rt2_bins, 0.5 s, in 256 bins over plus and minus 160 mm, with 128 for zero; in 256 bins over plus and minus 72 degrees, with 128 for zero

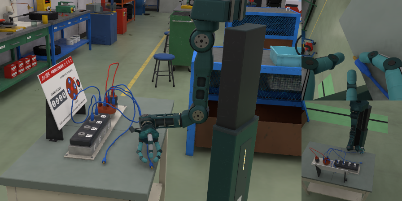R 138 274 893, -58 59 -56, 39 -40 -83, 32, tips 0 -24 152, 21 12 153, -21 12 152. Base. Camera -704 1374 1659, 57 -74 -34, -79 -62 3

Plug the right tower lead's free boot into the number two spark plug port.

0 126 127 126 128 129 124 200 128 128 128 128 128 128 128 128 128 128 128 128
